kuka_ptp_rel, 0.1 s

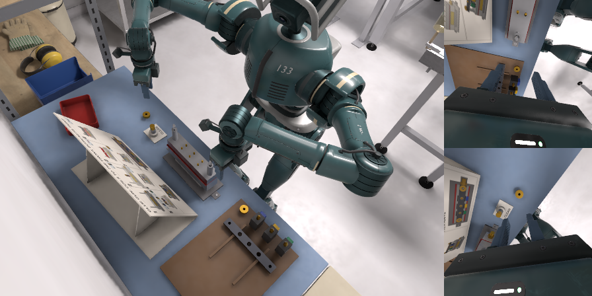R joints 105 65 -93 118 -80 96 -80, 390 -272 158, 1 0 -100, -72 -69 -1, 36. L joints 116 40 -100 110 -69 91 -21, 403 145 197, 0 1 -100, -100 -1 0, 62. Torso joints 368. Base. Camera 759 438 984, -41 -38 -83, -74 67 6

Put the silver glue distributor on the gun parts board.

R: PTP_REL {A1 0.07, A2 -0.02, A3 0.04, A4 -0.03, A5 0.08, A6 0.09, A7 0.00}
L: PTP_REL {A1 0.72, A2 -4.36, A3 -0.05, A4 -2.87, A5 1.31, A6 -0.54, A7 1.24}
